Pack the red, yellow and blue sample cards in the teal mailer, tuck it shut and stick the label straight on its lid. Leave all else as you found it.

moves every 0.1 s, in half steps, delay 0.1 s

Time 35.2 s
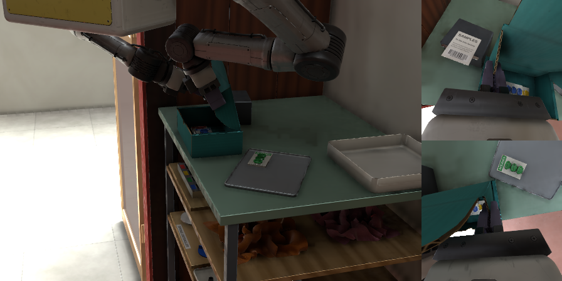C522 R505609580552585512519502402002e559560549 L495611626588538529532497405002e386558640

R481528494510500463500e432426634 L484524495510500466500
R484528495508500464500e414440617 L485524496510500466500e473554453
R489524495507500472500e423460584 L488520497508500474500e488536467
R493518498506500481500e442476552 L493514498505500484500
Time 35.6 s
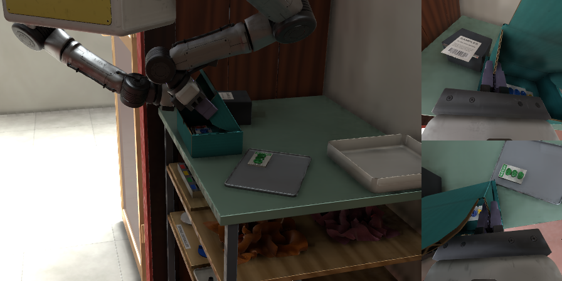C522 R502613579572568517520504402002e543547573 L492616625594512531531496405002e380570629

R499510498503500490500e469488525 L498508497
hold
R502504499 L500502497500502503500
hold
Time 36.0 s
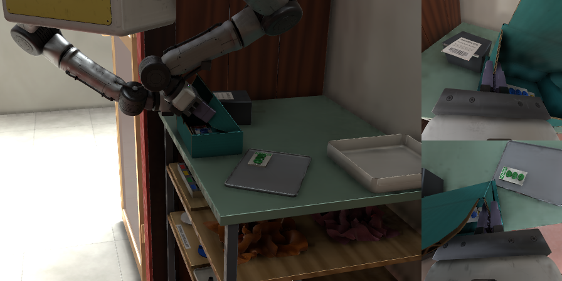C522 R501614579574564518520504402002e539546577 L491617625595508531531496405002e380571628

hold
R500500500
hold
hold
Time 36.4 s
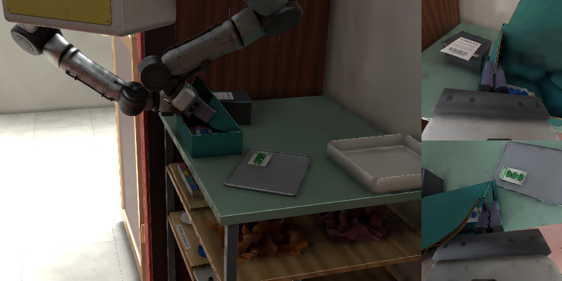C522 R501614579574565518520504402002e539546577 L491617625595508530531496405002e379571628

L500500500
R500500500500500500500
hold
hold
hold
R500500500500500500520
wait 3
